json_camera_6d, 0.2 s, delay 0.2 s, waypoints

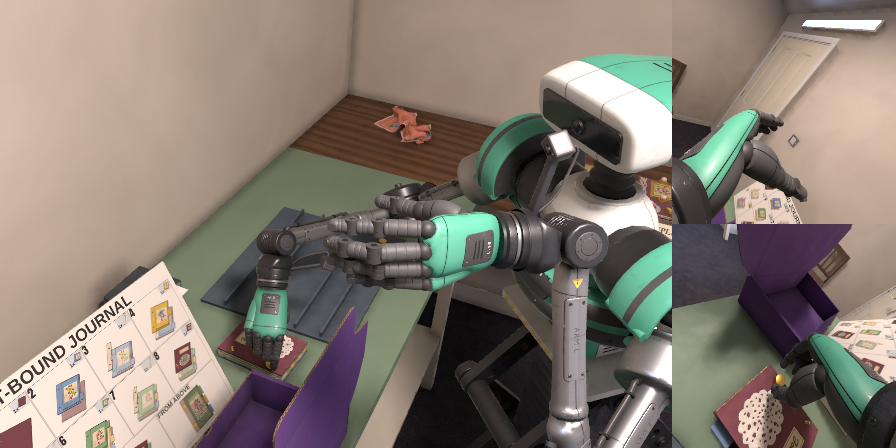R -117 255 1261, -6 83 56, -6 55 -83, 15, tips 15 25 124, 15 69 126, 6 43 74, -10 40 66, -21 39 60. L 29 -8 675, -90 -20 39, 44 -28 86, 96, tips 15 12 123, 21 -106 124, 4 -106 125, -13 -107 122, -28 -104 102. Base. Camera 979, 6 -83 -56
{"right": {"position": [-0.117, 0.255, 1.261], "rotation": [0.996, 0.085, -0.016, -0.060, 0.554, -0.830], "gripper": 0.015, "thumb": [0.015, 0.025, 0.124], "index": [0.015, 0.069, 0.126], "middle": [0.006, 0.043, 0.074], "ring": [-0.010, 0.040, 0.066], "little": [-0.021, 0.039, 0.060]}, "left": {"position": [0.029, -0.008, 0.675], "rotation": [0.063, -0.940, -0.336, 0.437, -0.277, 0.856], "gripper": 0.096, "thumb": [0.015, 0.012, 0.123], "index": [0.021, -0.106, 0.124], "middle": [0.004, -0.106, 0.125], "ring": [-0.013, -0.107, 0.122], "little": [-0.028, -0.104, 0.102]}, "base": [0.000, 0.000, 0.000]}

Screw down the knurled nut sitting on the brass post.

{"right": {"position": [-0.123, 0.253, 1.262], "rotation": [0.810, -0.285, 0.512, 0.583, 0.482, -0.654], "gripper": 0.015, "thumb": [0.015, 0.026, 0.125], "index": [0.015, 0.068, 0.126], "middle": [0.006, 0.043, 0.074], "ring": [-0.010, 0.040, 0.066], "little": [-0.021, 0.039, 0.059]}, "left": {"position": [0.029, -0.008, 0.675], "rotation": [0.068, -0.939, -0.337, 0.435, -0.276, 0.857], "gripper": 0.096, "thumb": [0.015, 0.012, 0.123], "index": [0.021, -0.106, 0.124], "middle": [0.004, -0.106, 0.125], "ring": [-0.013, -0.107, 0.122], "little": [-0.028, -0.104, 0.102]}, "base": [0.000, 0.000, 0.000]}
